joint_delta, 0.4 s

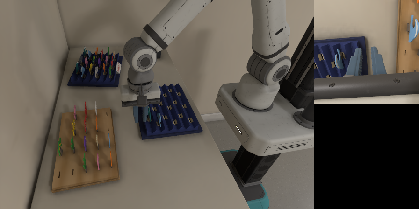R joints -10 25 109 0 47 -79, 547 88 126, -1 -1 -100, 100 -1 -1, 16. Torso joints 503. Base. Camera 621 550 590, -20 -73 -65, -97 22 6

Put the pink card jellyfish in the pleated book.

R462622302504572520500 B500500500
